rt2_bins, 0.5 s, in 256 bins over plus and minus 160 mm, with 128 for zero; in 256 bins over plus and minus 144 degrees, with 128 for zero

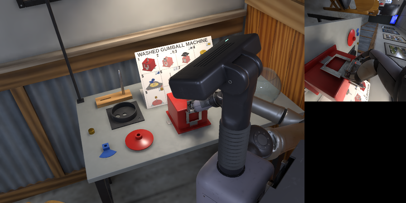R 415 -359 895, 63 -37 -68, 51 86 0, 25, tips 14 15 104, 13 67 105, 5 38 53, -9 36 47. Base. Camera -162 430 1715, 58 -54 -61, -73 -67 -11

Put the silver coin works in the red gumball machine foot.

0 128 128 118 128 128 128 224 128 128 128 128 128 128 128 128 128 128 128 128 128 128 128
